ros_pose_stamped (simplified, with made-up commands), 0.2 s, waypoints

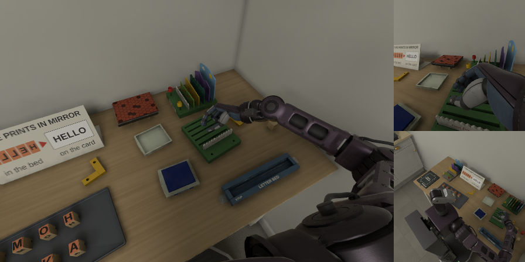R 464 -195 81, -7 76 -65, 98 17 9, 13, tips 13 26 104, 20 52 106, 6 52 105, -8 34 55, -18 33 50. Base. Camera 120 -30 551, 57 -22 -79, -36 -93 0
pose: {position: {x: 0.4639, y: -0.1953, z: 0.0811}, orientation: {x: -0.569, y: -0.709, z: -0.300, w: 0.290}}
gripper: {position: 0.0131}
thumb: {thumb_x: 0.0127, thumb_y: 0.0261, thumb_z: 0.1044}
index: {index_x: 0.0196, index_y: 0.0518, index_z: 0.1057}
middle: {middle_x: 0.0056, middle_y: 0.0519, middle_z: 0.1050}
ring: {ring_x: -0.0080, ring_y: 0.0341, ring_z: 0.0554}
little: {little_x: -0.0178, little_y: 0.0325, little_z: 0.0498}
base: {forward: 0.0000, left: 0.0000, turn_left: 0.000}

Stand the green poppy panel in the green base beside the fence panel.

pose: {position: {x: 0.4771, y: -0.0970, z: 0.0877}, orientation: {x: -0.586, y: -0.693, z: -0.303, w: 0.292}}
gripper: {position: 0.0129}
thumb: {thumb_x: 0.0128, thumb_y: 0.0261, thumb_z: 0.1043}
index: {index_x: 0.0204, index_y: 0.0516, index_z: 0.1055}
middle: {middle_x: 0.0058, middle_y: 0.0520, middle_z: 0.1051}
ring: {ring_x: -0.0080, ring_y: 0.0336, ring_z: 0.0558}
little: {little_x: -0.0174, little_y: 0.0327, little_z: 0.0493}
base: {forward: 0.0000, left: -0.0005, turn_left: 0.000}
